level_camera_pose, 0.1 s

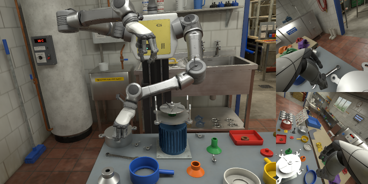R 25 140 803, 0 100 0, 64 0 -77, 33, tips 15 26 134, 26 75 135, 7 75 135, -11 44 71. L -123 513 838, -13 99 4, 38 1 92, 9, tips 17 -32 122, 18 -69 124, 7 -47 80, -11 -43 71. Base. Camera 602, -2 32 95, 100 7 0
R506535451500600500564500423033t500500500i500500500m500500500r500500500 L469628460487599504538501592009t500500500i500500500m500500500r500500500 B500500500

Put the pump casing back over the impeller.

Rm500500501 L469628464489599504541500591009
